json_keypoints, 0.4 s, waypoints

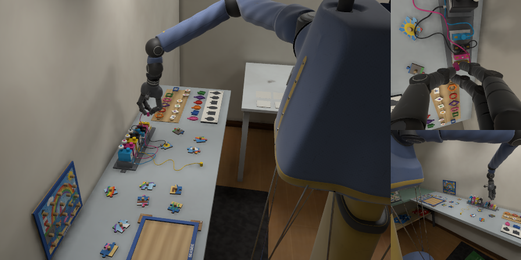R 762 -539 945, 20 -14 -97, 97 -10 21, 0, tips 0 -11 174, 15 16 178, -15 -2 174. Base. Camera 265 1012 1842, 14 -84 -53, -99 -17 1
{"arm": {"points": [738.1, -521.9, 1061.2, 752.0, -538.2, 942.7, 771.5, -540.3, 947.0], "thumb": [0.0, -10.8, 174.2], "index": [15.2, 15.7, 178.3], "middle": [-15.2, -2.4, 173.9]}, "base": [0.0, 0.0, 0.000]}

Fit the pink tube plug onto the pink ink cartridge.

{"arm": {"points": [772.0, -548.1, 1015.0, 787.5, -565.1, 896.8, 806.8, -567.8, 901.4], "thumb": [0.0, 16.6, 158.0], "index": [15.2, -12.2, 164.9], "middle": [-15.2, -18.6, 164.2]}, "base": [0.0, -0.1, -0.001]}
